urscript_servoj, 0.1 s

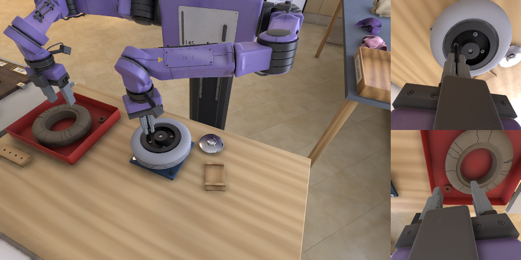R joints 124 86 60 112 -49 -114 62, 430 -420 171, 0 0 -100, 0 -100 0, 56. L joints 97 -2 84 74 -49 -104 -35, 470 -109 152, 0 0 -100, -61 79 0, 8. Torso joints 712. Base. Camera 888 120 637, -67 -13 -73, -21 98 2
servoj([2.1675, 1.5096, 1.0480, 1.9525, -0.8587, -1.9858, 1.0877]) # right
rq_move(102) # right
servoj([1.6925, -0.0357, 1.4658, 1.2887, -0.8552, -1.8120, -0.6084]) # left
rq_move(233) # left
set_torso([0.712])
set_base([0.000, 0.000, 0.0000])

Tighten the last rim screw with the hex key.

servoj([1.7968, -0.0419, 1.3491, 1.3101, -0.7755, -1.6939, 0.0458]) # left
rq_move(255) # left
set_base([0.000, 0.000, -0.0004])
